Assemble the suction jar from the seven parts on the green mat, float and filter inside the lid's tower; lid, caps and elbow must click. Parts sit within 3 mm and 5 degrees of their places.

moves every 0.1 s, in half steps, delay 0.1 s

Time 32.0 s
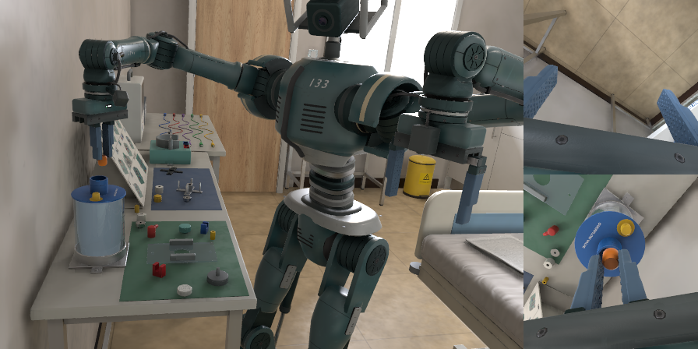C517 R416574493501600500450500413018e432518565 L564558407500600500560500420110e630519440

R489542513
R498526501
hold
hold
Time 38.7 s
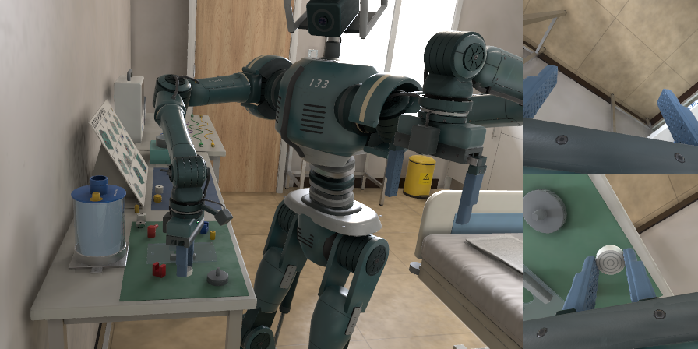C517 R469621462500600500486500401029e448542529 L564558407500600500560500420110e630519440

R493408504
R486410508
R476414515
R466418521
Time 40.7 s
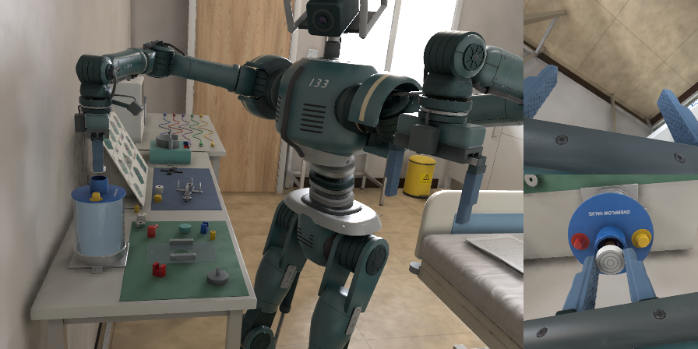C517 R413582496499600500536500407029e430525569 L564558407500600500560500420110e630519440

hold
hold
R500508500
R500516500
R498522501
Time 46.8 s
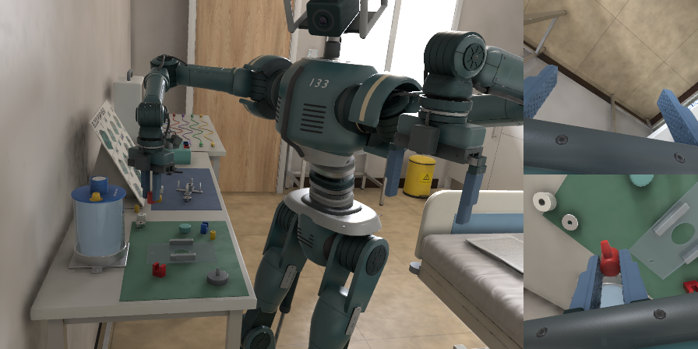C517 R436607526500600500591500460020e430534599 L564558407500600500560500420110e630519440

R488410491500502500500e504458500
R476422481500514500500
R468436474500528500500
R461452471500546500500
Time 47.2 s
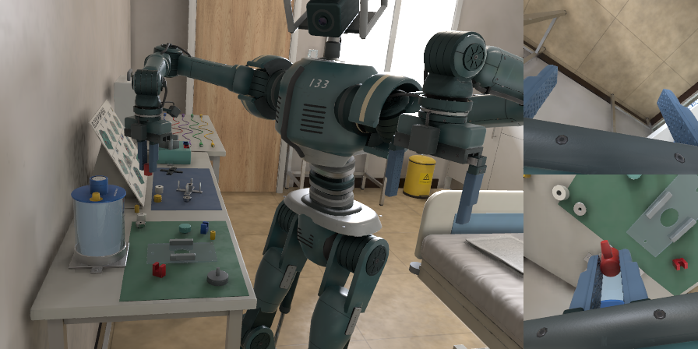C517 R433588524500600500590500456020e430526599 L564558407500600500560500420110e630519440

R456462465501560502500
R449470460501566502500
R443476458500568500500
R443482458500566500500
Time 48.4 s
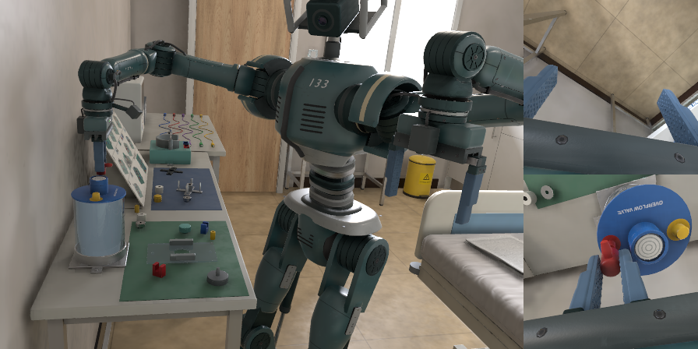C517 R411585507501600500518500402020e429525579 L564558407500600500560500420110e630519440

hold
R500502500
R500506500
R500510500498502501500
R500514500
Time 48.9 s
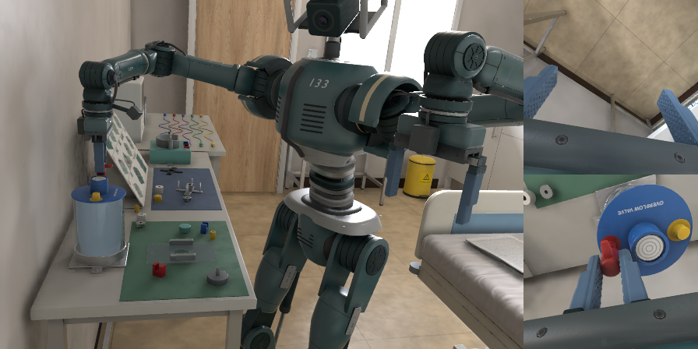C517 R411586506500600500519500402020e429525579 L564558407500600500560500420110e630519440

R500518500
R500522500
R500522500
R500520500
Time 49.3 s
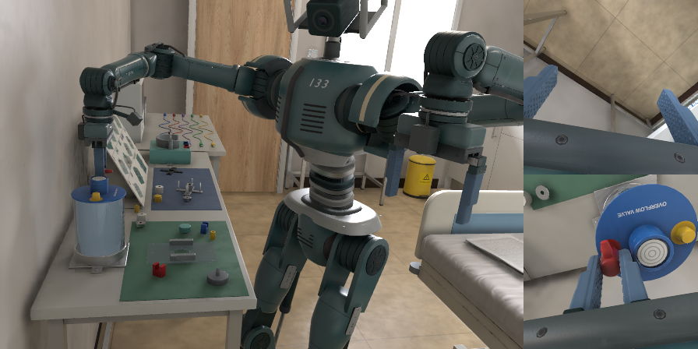C517 R411589506500600500518500402020e428527579 L564558407500600500560500420110e630519440

R500516500
R500510500
hold
hold
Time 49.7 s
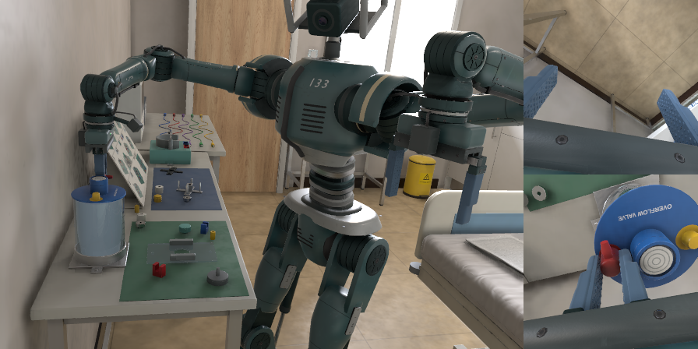C517 R411592506500600499518499402020e428528579 L564558407500600500560500420110e630519440

hold
R500502500500500500510
R500502500500500500505
hold
hold
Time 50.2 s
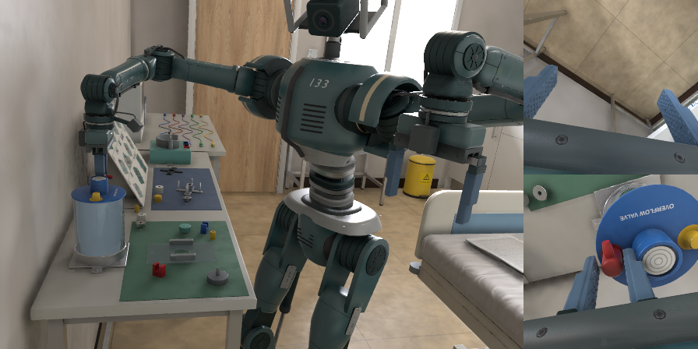C517 R411593507500600499518499402025e428528579 L564558407500600500560500420110e630519440

R499494498
R500482500
R500472500
R500468500
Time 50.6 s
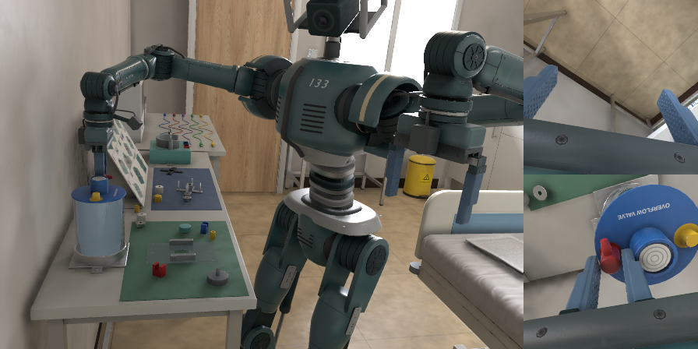C517 R411590506500600499518499402025e428528579 L564558407500600500560500420110e630519440

R500476500
hold
R500498500
R500500500500500500475
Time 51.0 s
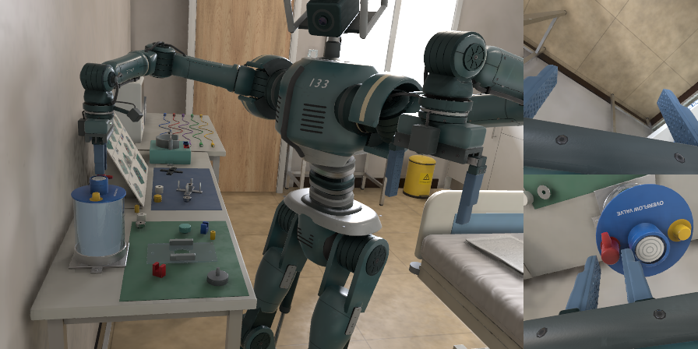C517 R411586506500600499518499402025e429526580 L564558407500600500560500420110e630519440

hold
hold
hold
hold
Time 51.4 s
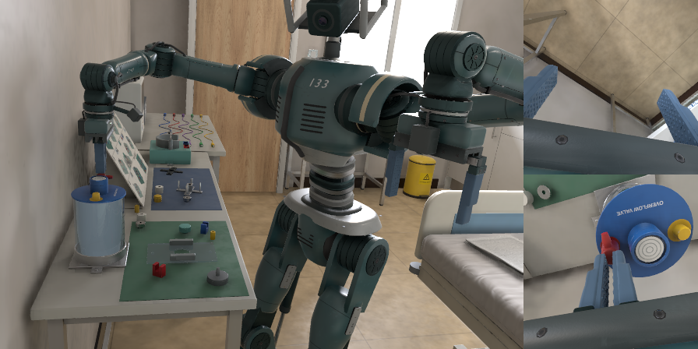C517 R411586506500600499518499402002e429526580 L564558407500600500560500420110e630519440

hold
hold
R500504500
R502510499
R502512499
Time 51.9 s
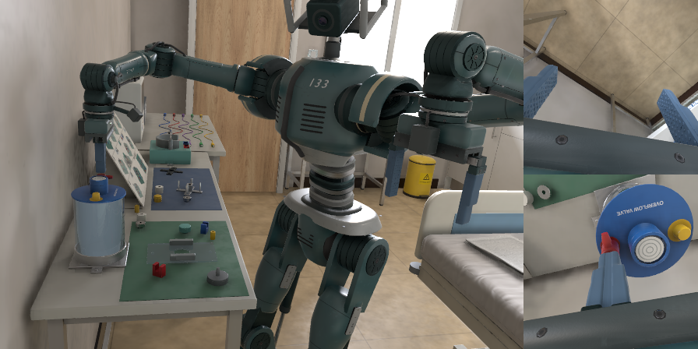C517 R411587506500600499518499402000e429526580 L564558407500600500560500420110e630519440

R502512499
R500508500
hold
hold
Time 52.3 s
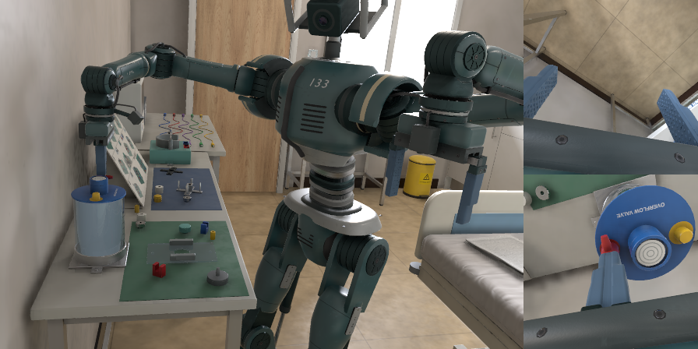C517 R411588506499600499518499402000e428526579 L564558407500600500560500420110e630519440

R500516500
R500524500
R500532500
R500542500
R498550501
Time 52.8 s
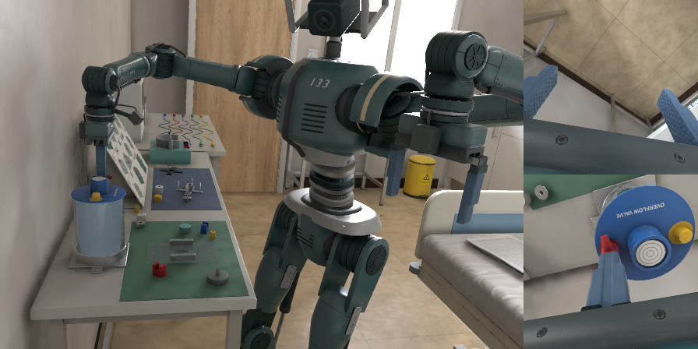C517 R411588506499600499518499402000e428527579 L565558407499600500560500420110e630519440

R498556501
hold
hold
R498544501
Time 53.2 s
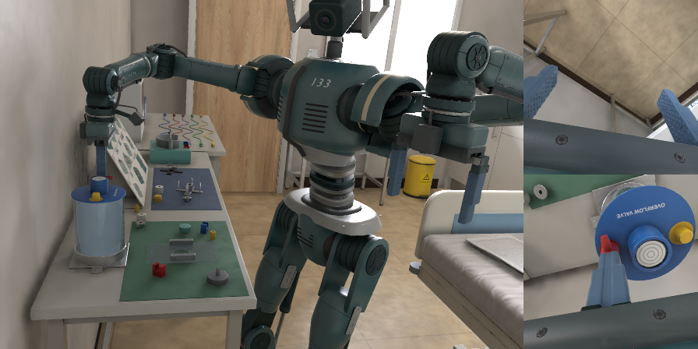C517 R411588506498600498518499402000e428527579 L565558407499600499560500420110e630519440

R498532501
R498520501
R500510500
R499506498
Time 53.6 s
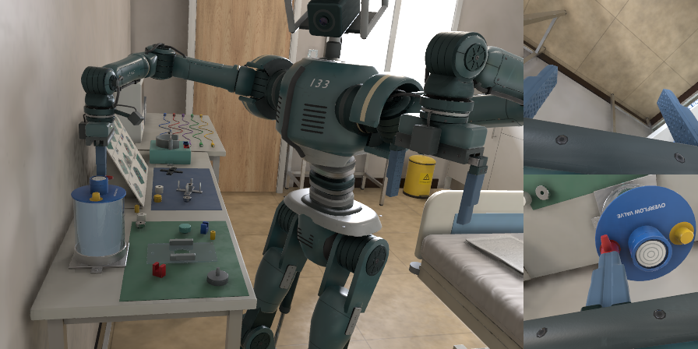C517 R411588506499600499518500402000e428527579 L564558407499600500560500420110e630519440

Re501494497
hold
hold
R500492500
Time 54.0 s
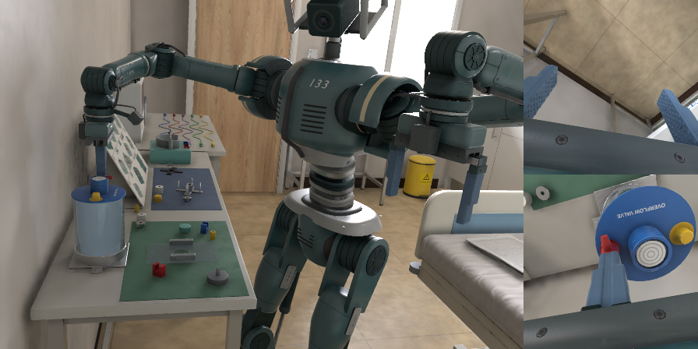C517 R411588506500600500518500402000e429526579 L564558407500600500560500420110e630519439

R500476504
R502452521500500500500
R506440540502500499540
R506450540500500500540
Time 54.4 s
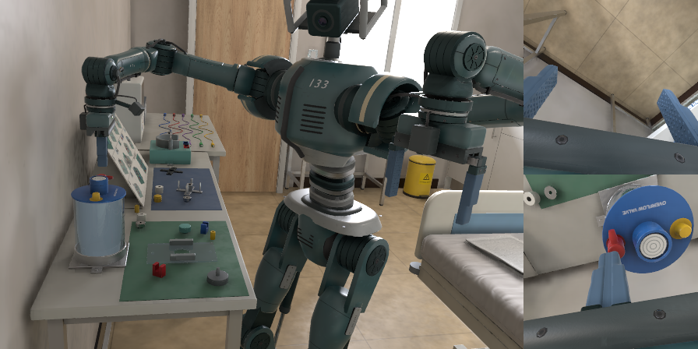C517 R411581509500600500518500402000e429524581 L564558407500600500560500420110e630519439

R504468528500500500539
R503486514
hold
R500500500
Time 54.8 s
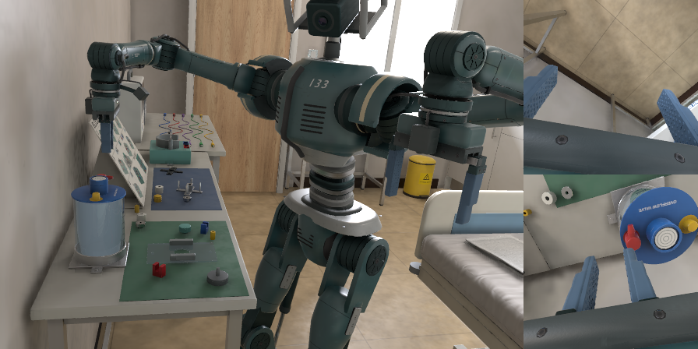C517 R412575515500600500518500402034e430521588 L564558407500600500560500420110e630519439

hold
B500500499
B498498490
B493496474
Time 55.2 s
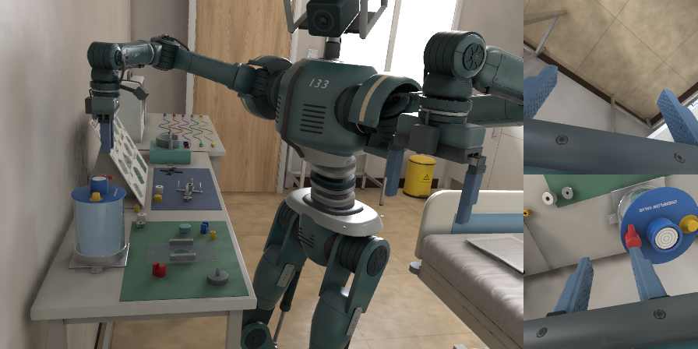C517 R412575515500600500517500402041e430521588 L564558407500600500560500420110e630519439

B489493456
B486491443
B484490436
B484491438
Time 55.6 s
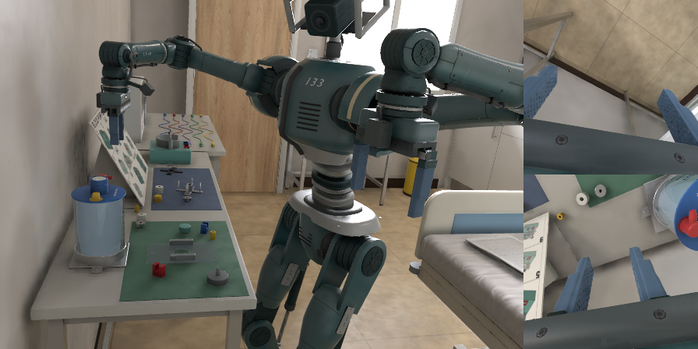C517 R412575540500600500504500400041e438521606 L547558411500600500548500412110e619519435

B486492445
B490493458
B494496475
hold
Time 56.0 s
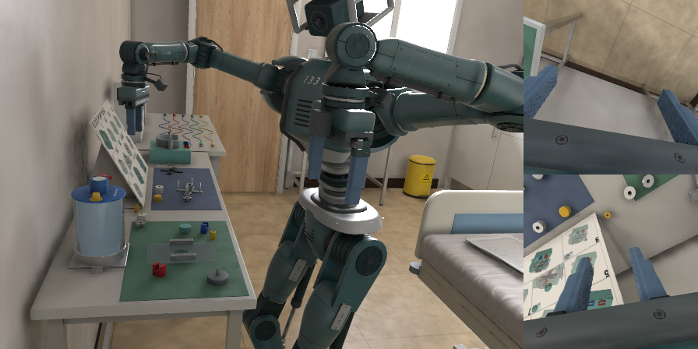C517 R415575566500600500489500401041e452521630 L530558419500600500534500406110e604519432

hold
hold
hold
hold
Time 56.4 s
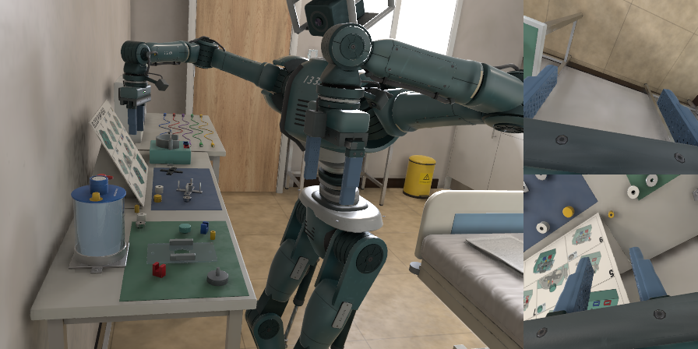C517 R416575566500600500488500401041e454521631 L530558419500600500534500406110e602519431

hold
hold
R504512510
R510530521
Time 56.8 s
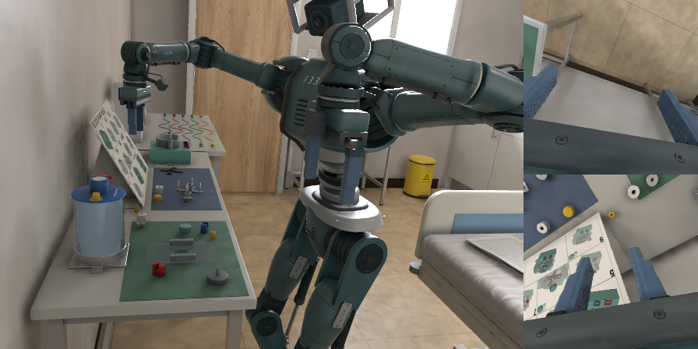C517 R416575567500600500488500401041e454521631 L529558419500600500534500406110e602519431

R519554538500502500500
R524572549
R529584559
R529586562500502500500
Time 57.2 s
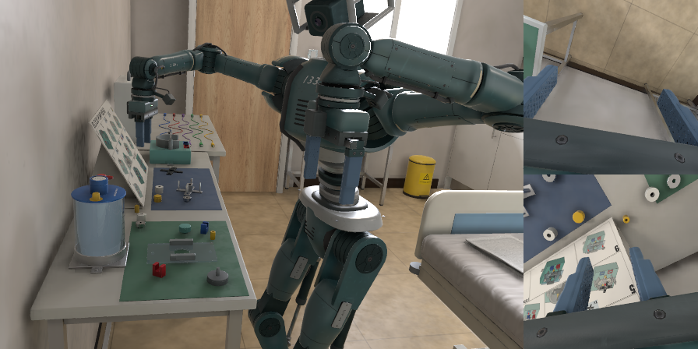C517 R420588575500600500488500401041e456526639 L529558419500600500534500406110e602519431

R529588559
R527590555499502499500
R523594542e517526525
R514592528500502500500
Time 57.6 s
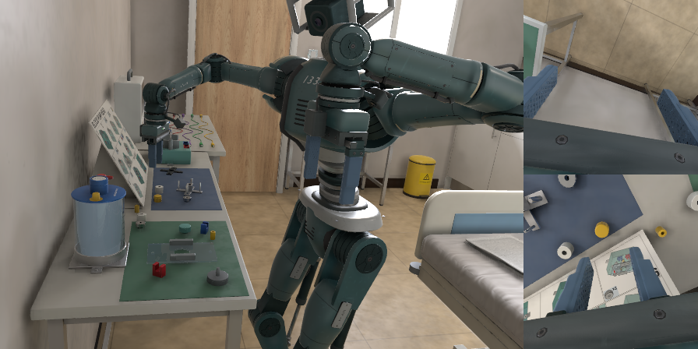C517 R425607588500600500486500401041e462534650 L529558419500600500534500406110e602519431

R509574514
R503550506
R500524500
hold
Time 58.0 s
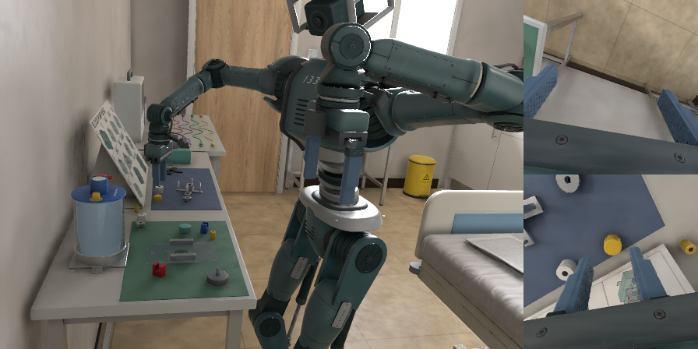C517 R427621590500600500485500401041e463538651 L529558419500600500534500406110e602519431

hold
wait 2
R496514501
R494530503
R496544501501498499500
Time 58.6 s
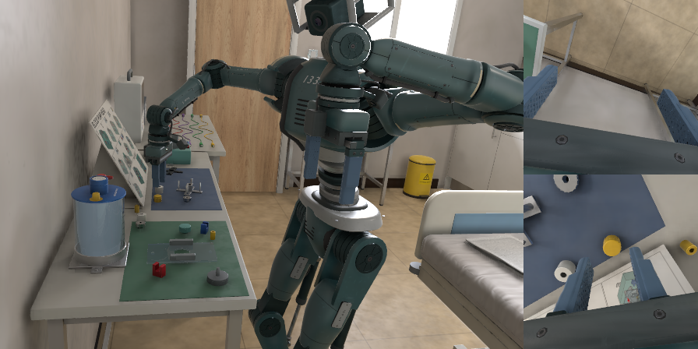C517 R427622590500600500485500401041e462539650 L530558419500600500534500406110e602519431

R497550500
R497546500
R499536501
R500520500
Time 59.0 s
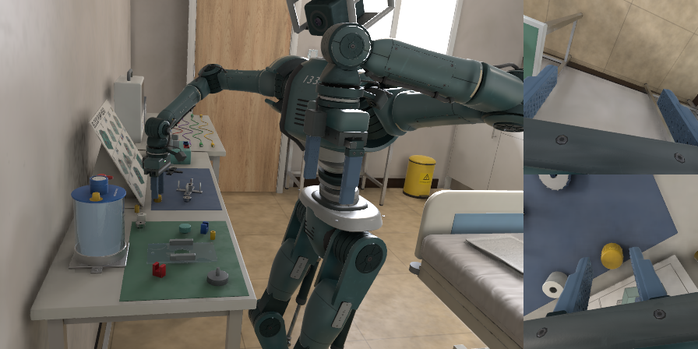C517 R426632591501600500486500401041e460543647 L529558419500600500534500406110e602519431

hold
hold
R500500500500500500460
hold
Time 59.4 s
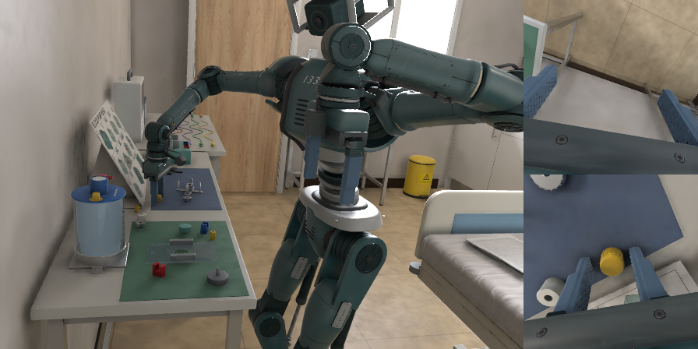C517 R426635591501600500486500401041e460544647 L529558419500600500534500406110e602519431

hold
hold
hold
hold
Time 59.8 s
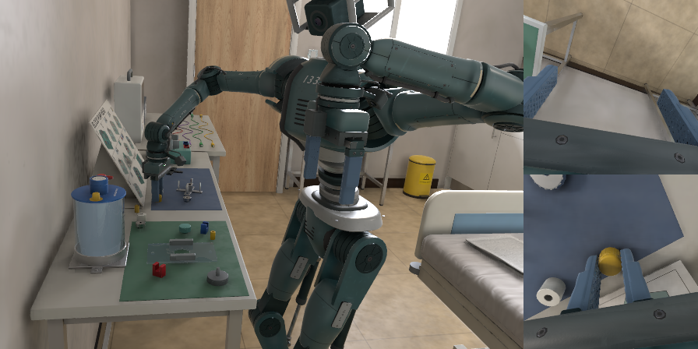C517 R426635591501600500486500401023e460544647 L529558419500600500534500406110e602519431

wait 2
R500488500
R500472497
R499448493500504500500
R494432486500508500500
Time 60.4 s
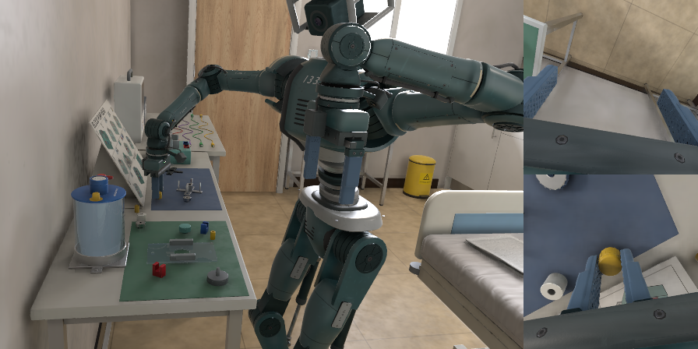C517 R426631590501600500486500401023e460543647 L529558419500600500534500406110e602519431

R490426468500516500500e490470490
R487426451501526501500e481470473
R487430442501530501500e477472463
R487436445500528500500e479472462
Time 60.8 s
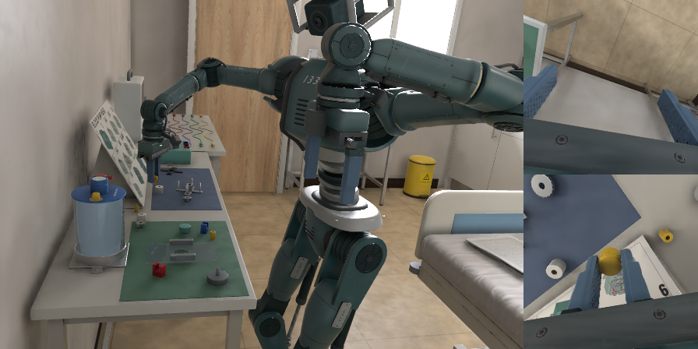C517 R424615582500600501472500404023e459537646 L529558419500600500534500406110e602519431

R488454460500520500500e484480470
R493470476500514500500
R497486489
hold
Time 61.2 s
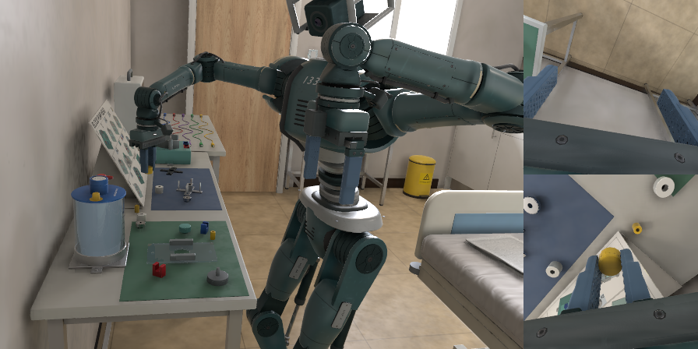C517 R422606575500600501459500409023e455533639 L529558419500600500534500406110e602519431

hold
B500500501
B502500510
B505499526
B508498543
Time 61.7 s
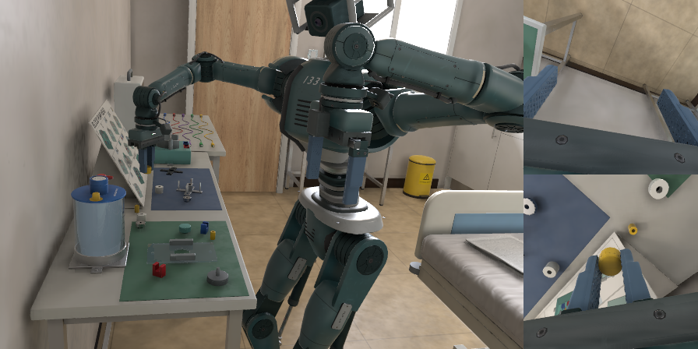C517 R421606572500600500460500408023e454533638 L532558419500600500536500407110e603519432

B511497556
B512497563
B512497563
B511497557
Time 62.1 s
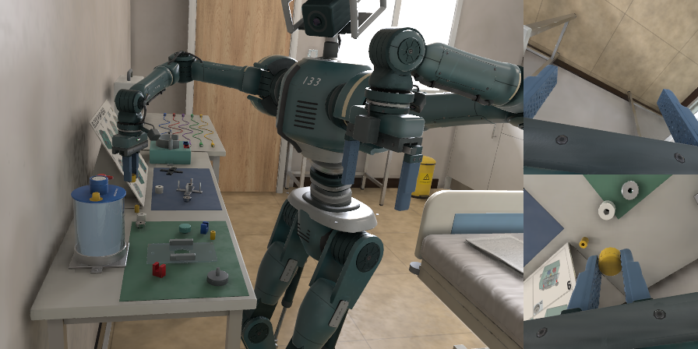C517 R415606549500600500476500403023e438533621 L550558416500600500551500414110e617519440

R500500500 B508498544
B505499528
hold
hold
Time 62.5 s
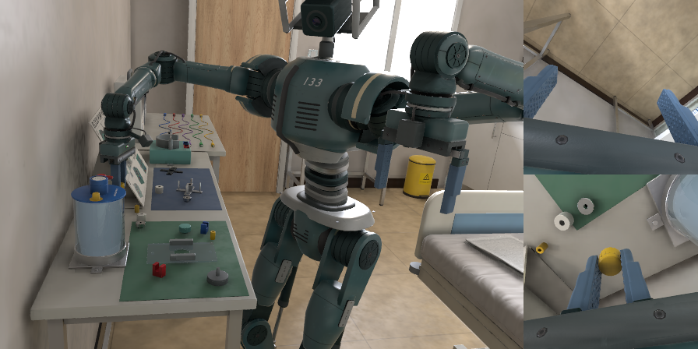C517 R413606532500600501488501401023e426533604 L563558416499600500560500420110e628519449

hold
hold
hold
R500484500
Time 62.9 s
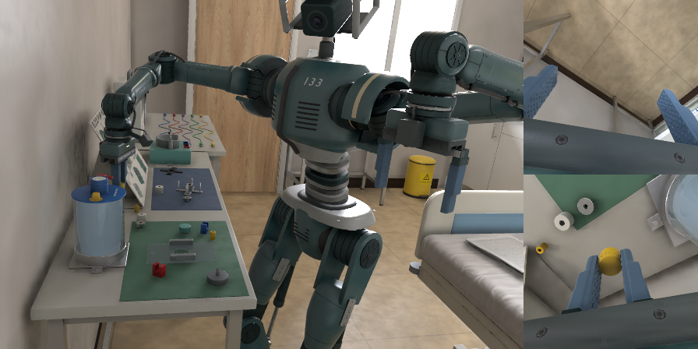C517 R413606533500600500487500401023e426533604 L562558416500600500560500420110e628519449

R500466500
R499438494
R500416484
R500406466500506500500
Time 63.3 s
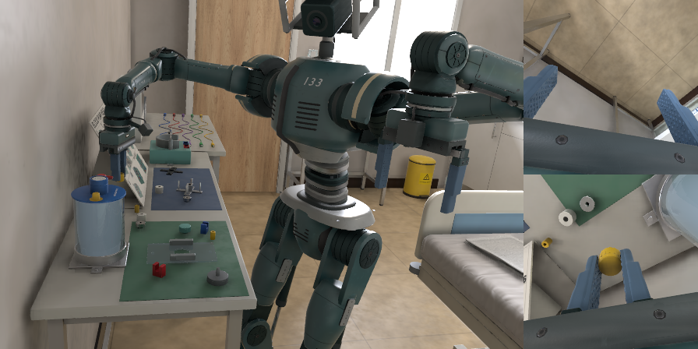C517 R413596532500600500487500401023e427530605 L562558416500600500560500420110e628519449

R501416447500514500500
R502436424500530500500
R503456408500544500500e501470409
R503474399500548500500e506476397
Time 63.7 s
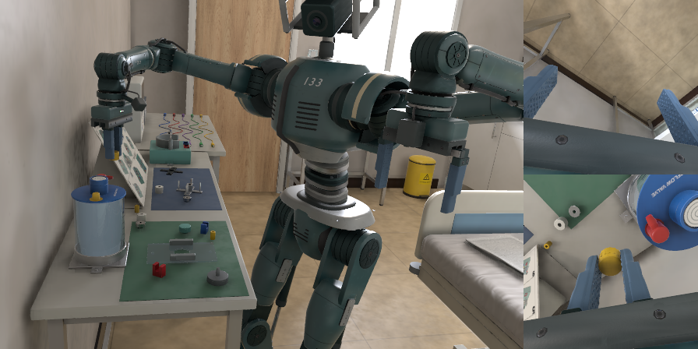C517 R414580519500600500472500404023e426524595 L562558416500600500560500420110e628519449

R504488396500544500500
R503496394498542501500
R502504397499542503500
R501524413499534503500
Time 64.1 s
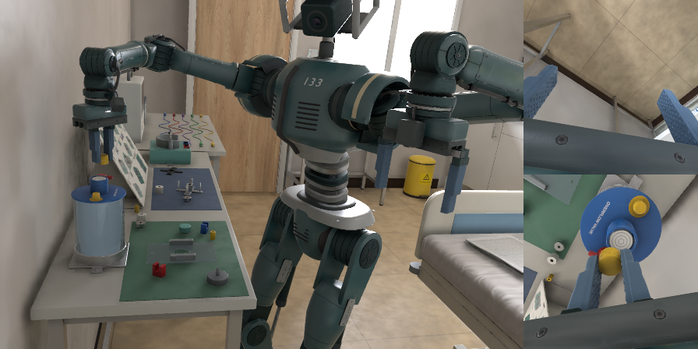C517 R414577497501600500442501418023e429521573 L562558416500600500560500420110e628519449

R503548437498524501500
R500552466498514501500
R499542489
R498522501
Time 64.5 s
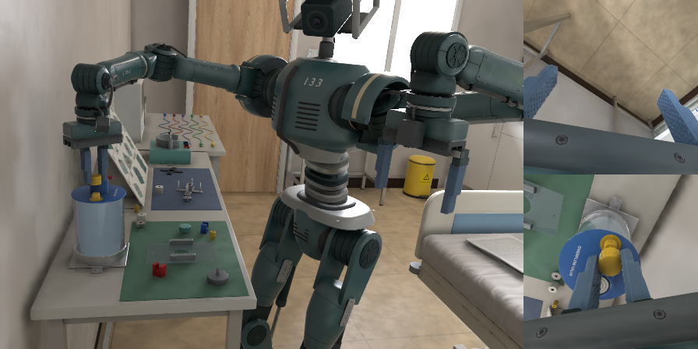C517 R415586485500600500430500429023e433526558 L562558416500600500560500420110e628519449

hold
hold
hold
R503508501
R503516501
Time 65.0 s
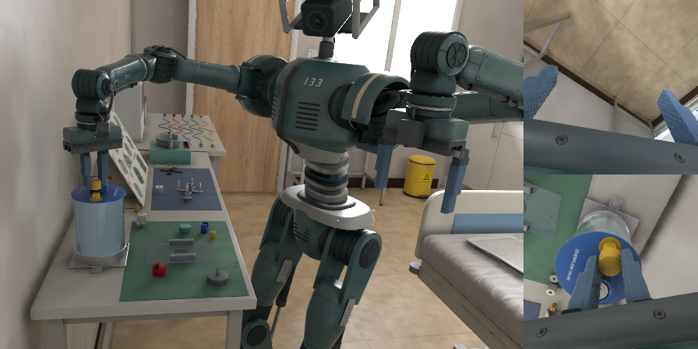C517 R415588485500600500430500429023e433527558 L562558416500600500560500420110e628519449

R501522502
R500524500
R500522500
R500520500
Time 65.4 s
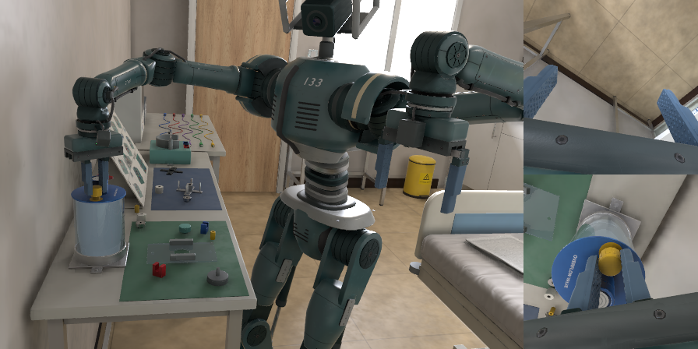C517 R415593486500600500430500429023e432529558 L562558416500600500560500420110e628519449

hold
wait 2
R500514500
R500524500
R501534502
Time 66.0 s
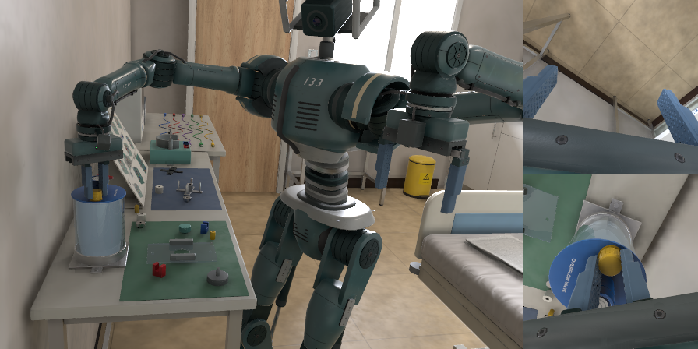C517 R415594486500600500430500429023e432530558 L562558416500600500560500420110e628519449

R501544502
R503544501
R503542501
R503532501
